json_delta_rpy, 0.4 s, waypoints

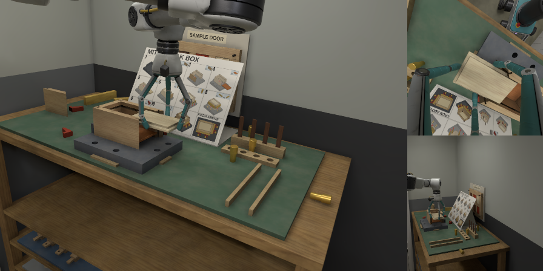R 414 -407 124, 0 0 -100, 34 94 0, 95, tips 0 -47 199, 49 28 199, -50 28 199. Base. Camera -430 -625 456, 92 11 -39, 15 -99 8

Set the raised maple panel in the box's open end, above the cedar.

{"arm": {"position": {"x": -0.1, "y": 0.1, "z": 0.4}, "rotation": {"roll": -0.2, "pitch": 0.2, "yaw": -0.4}, "grip": 0.72, "thumb": {"thumb_x": 0.0, "thumb_y": 0.1, "thumb_z": 2.0}, "index": {"index_x": 21.1, "index_y": 11.9, "index_z": -1.8}, "middle": {"middle_x": -21.6, "middle_y": 12.4, "middle_z": -1.8}}, "base": {"forward": 0.0, "left": -0.2, "turn_left": 0.0}}
